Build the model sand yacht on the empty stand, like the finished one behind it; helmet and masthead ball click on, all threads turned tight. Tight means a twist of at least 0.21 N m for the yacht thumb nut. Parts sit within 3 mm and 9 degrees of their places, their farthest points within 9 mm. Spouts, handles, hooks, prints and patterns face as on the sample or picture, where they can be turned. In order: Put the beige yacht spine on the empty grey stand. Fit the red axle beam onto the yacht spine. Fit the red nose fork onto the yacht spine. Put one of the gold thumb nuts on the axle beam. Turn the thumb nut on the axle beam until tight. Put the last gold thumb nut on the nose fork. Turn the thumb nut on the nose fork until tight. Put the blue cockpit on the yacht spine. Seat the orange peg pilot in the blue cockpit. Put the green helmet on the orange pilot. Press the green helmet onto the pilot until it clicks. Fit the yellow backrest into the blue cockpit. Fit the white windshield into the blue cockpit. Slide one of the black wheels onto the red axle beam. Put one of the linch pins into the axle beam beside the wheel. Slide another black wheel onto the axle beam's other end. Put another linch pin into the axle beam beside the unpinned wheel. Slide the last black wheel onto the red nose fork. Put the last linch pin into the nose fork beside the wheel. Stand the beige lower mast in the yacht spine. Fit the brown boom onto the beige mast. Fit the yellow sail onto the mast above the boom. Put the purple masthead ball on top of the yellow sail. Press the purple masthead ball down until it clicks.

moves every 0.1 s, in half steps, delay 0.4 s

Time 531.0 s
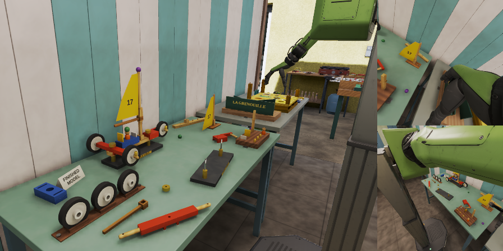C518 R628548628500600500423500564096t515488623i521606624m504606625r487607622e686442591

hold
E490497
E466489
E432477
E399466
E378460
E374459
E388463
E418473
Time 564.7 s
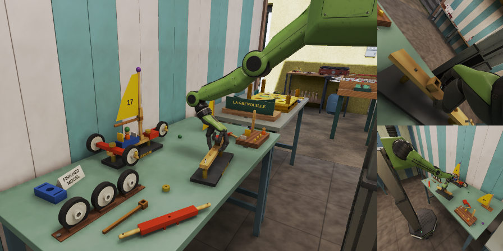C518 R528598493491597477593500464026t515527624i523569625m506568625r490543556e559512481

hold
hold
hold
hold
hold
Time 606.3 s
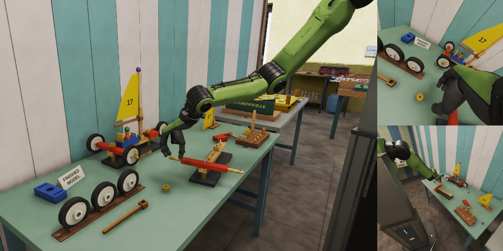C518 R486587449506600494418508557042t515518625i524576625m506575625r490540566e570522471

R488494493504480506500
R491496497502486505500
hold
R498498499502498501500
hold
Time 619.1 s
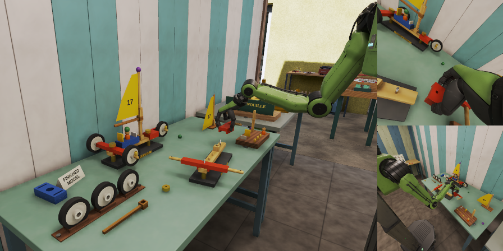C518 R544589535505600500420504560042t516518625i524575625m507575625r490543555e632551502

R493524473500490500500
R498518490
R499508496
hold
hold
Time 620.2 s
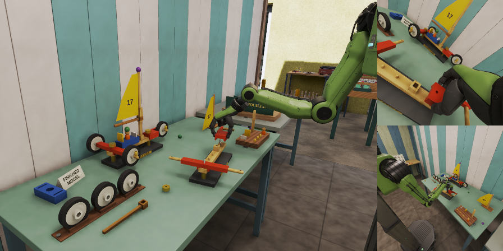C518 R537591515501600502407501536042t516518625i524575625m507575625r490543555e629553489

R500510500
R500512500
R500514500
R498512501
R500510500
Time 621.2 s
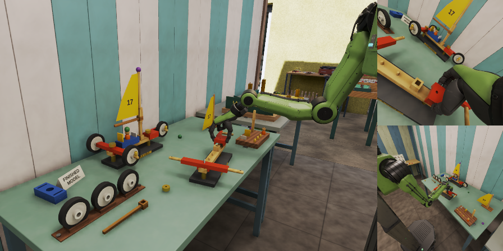C518 R536597515500600501407500536042t516518625i524575625m507575625r490543555e630553489

R500516500
R500500500
Rt505533490i498485497m499486496
hold
hold
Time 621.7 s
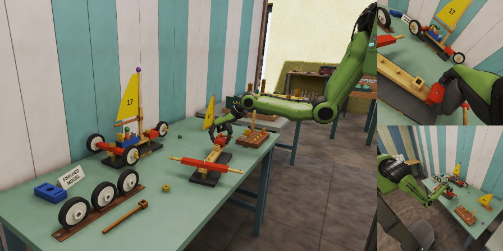C518 R536598515500600501407499536042t515518625i524575625m507575625r490543555e630553489

hold
hold
hold
R498500501
R498502501
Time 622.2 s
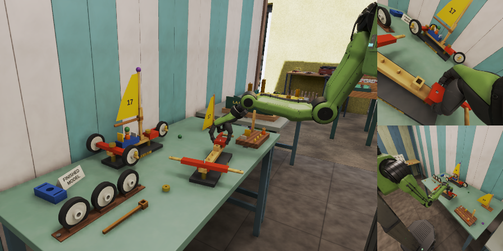C518 R536598515500600501407500536042t517518624i524575625m506575625r490543555e630554489

R498506501t502532491
R498510501
R498510501
R500510503
R500512503
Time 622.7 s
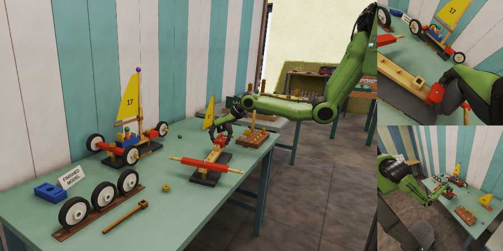C518 R536599515500600501407500536042t517518624i524575625m506575625r490543555e630554489

R500510503
R498504501
hold
hold
Rt501517497i500492499m500493498
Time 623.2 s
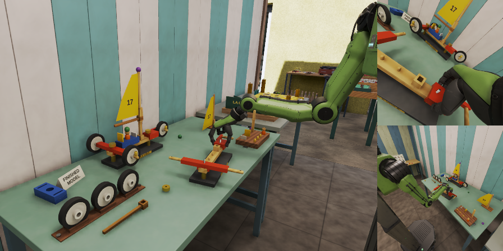C518 R536601515500600501407500536042t516518625i524575625m506575625r490543555e630554489

Rt500501500i500500501m500499500
Rt500499500i500502500m500501500
Rt500498500i500503500m500503500
Rt500497500i500504500m500504500
Rt500492500i500507500m500508500r500499503
Rt499491499i500507500m500507500r500499505
Rt499495499m500505500r500499505
Rt499499500r500499505
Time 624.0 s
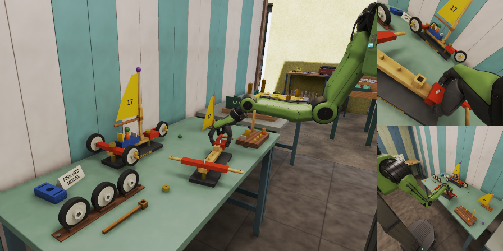C518 R536602515500600501407500536047t516515625i524577626m506577625r490543555e630554489

Rm500501500r500499505
Rr500499504
Rr500499503
hold
hold
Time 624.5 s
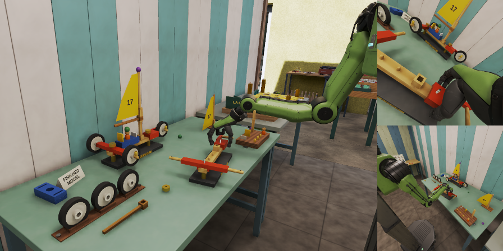C518 R536602515500600501407500536063t515507624i524585626m506585625r490542561e630554489

R500482500
R500464500
R500446500
R500438500500502500500
R500444500
R500462500
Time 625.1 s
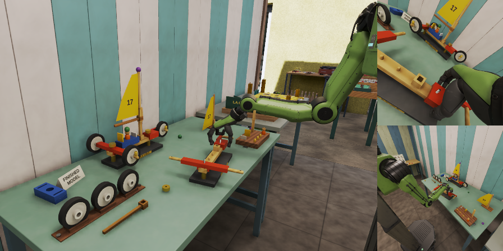C518 R536601515500600501407500536063t515508625i524585626m506585625r490540566e630554489

R500480497
hold
hold
hold
R500500500i499501500m500499500
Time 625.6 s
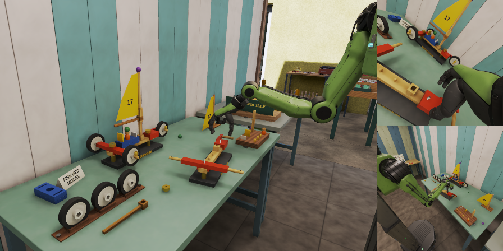C518 R536588515500600502407500537063t515508625i524585626m506585625r490540566e629553490

Rt500496500i498506500m499489498
Rt500488500i495513500m499467480
Rt500483499i494516499m499462461
Rt500485498i494514498m500474456
hold
Rt500496499i498502499m501497491
Rm501499496
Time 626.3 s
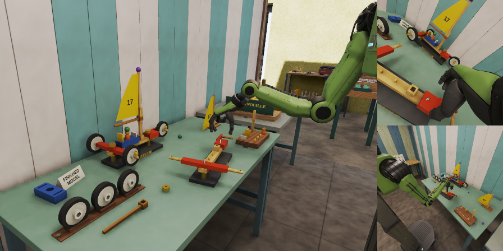C518 R536586515500600501407500537063t515503625i522592626m506570620r490540566e629553490

hold
hold
Rm500500499
hold
hold
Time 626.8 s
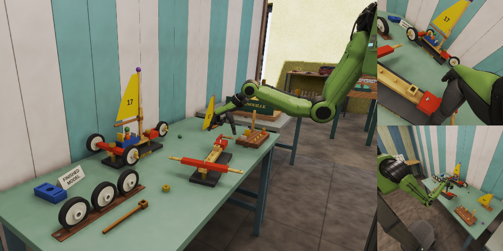C518 R536586515500600501407500537071t515488623i516604624m506543578r490540566e629553490

B502500504
B507500515
B515500531
R494502499 B522501547
B528502560
R495502499 B532502568
R499500498 B535502572
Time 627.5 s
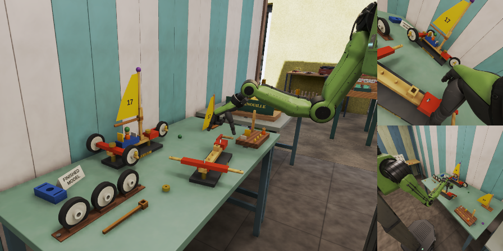C518 R535586514500600501407500536071t515488623i516603625m506543575r490540566e627553490

B535502574
B534503573
B531502567
B527502556
B522501544
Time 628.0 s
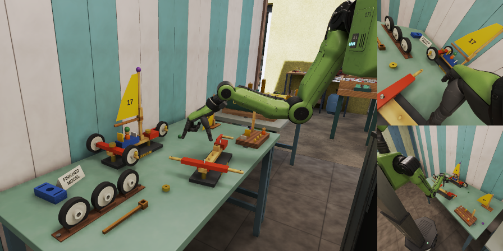C518 R504586487500600501401500515071t515488623i516603625m506543575r490540566e600553483

B515501532
B507501515
R504498503
hold
hold
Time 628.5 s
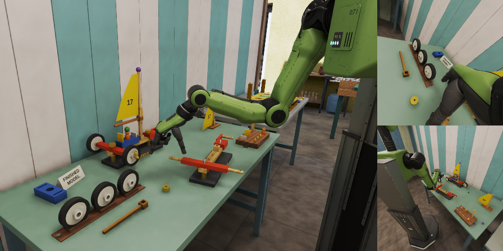C518 R481586454500600501400500493071t515488623i516603625m506543575r490540566e574553471

hold
hold
hold
hold
hold
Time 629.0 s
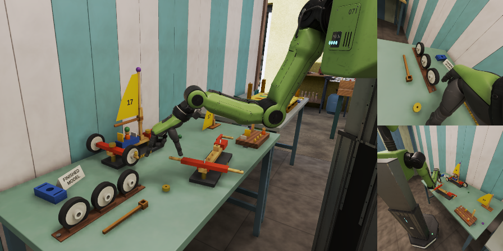C518 R478586448500600502401500489071t515488623i516603625m506543575r490540566e571553469

hold
hold
hold
hold
hold
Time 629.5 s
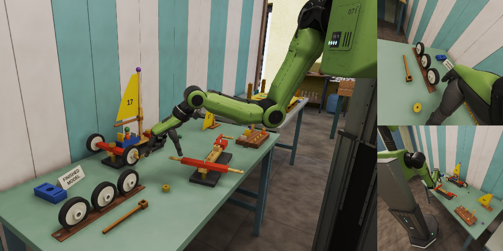C518 R478586448500600501401500489071t515488623i516603625m506543575r490540566e571553469

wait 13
R502514498t500510502i499495501
R505530493500498500500t500517502i499488501
R509548491t500515501i500489500
R511558489498498500500t500510500
R513562490498498500500t500509499i500493499
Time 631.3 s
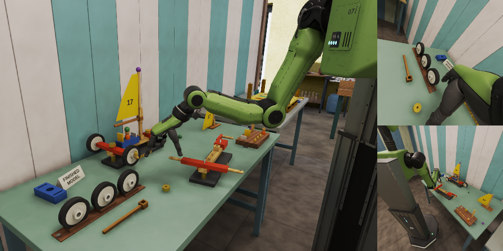C518 R478586448499600501401500489070t515488623i515603625m506543575r490540566e571553469

R511558493t500511500i500489500
R507546495500498500500t500504500i500495500m500500499
R503532496t501514499i501486499m500500497r500500498
R502516498t500502500i500497500m499500500r500500501
R502504500500500500500t500498500m500500501r500500501
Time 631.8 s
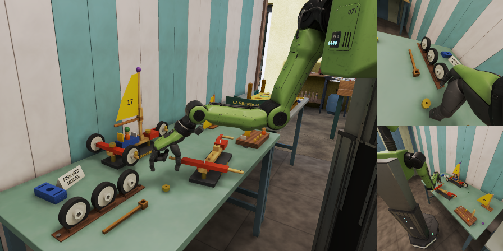C518 R480600446500600500401500487041t515509624i515587625m506543575r490540566e575554468

Rt499497500
Rt500499500
R498502500t500501500
R498512498
R496524499
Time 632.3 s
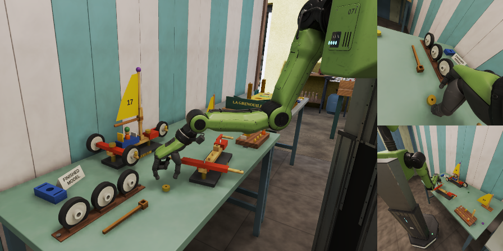C518 R481606445500600500401500486031t515515624i515578625m506543574r490540566e576555467

R498536498
R498542500500498500500
R500538500
R500528500
R500514500
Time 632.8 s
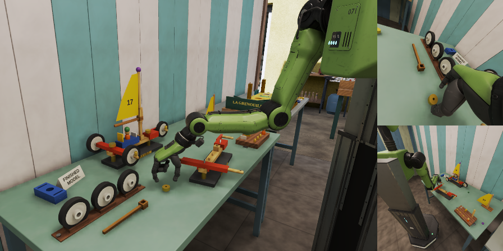C518 R481608445500600500401500486031t515515624i515578625m506543574r490540566e576554467

R500504500
hold
hold
R502500502t500505500i500495500
hold
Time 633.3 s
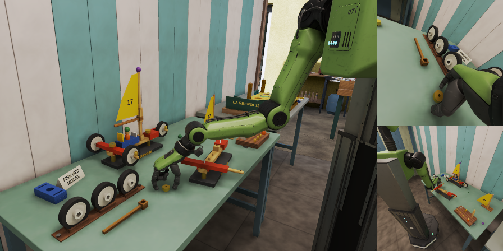C518 R480617445500600500401500486031t515515624i515578625m506543574r490540566e574554466

Rt500505500i500495500
Rt500504500i500495500
Rt500504500i500495500
Rt500504500i500495500
Rt500504500i500494500
Rt500504500i500495500
Rt500505500i500494500
